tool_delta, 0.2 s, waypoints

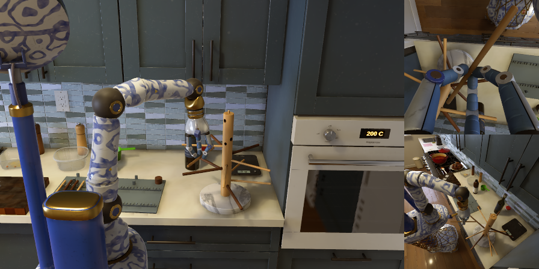R 2 616 1283, 11 99 -6, -87 13 47, 6, tips 0 -14 147, 6 6 145, -8 6 145. Base. Camera 906, 1 38 92, 100 -1 0

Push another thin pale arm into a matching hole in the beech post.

R476475505501500500494t500508497i496495497m504496498 B500500500
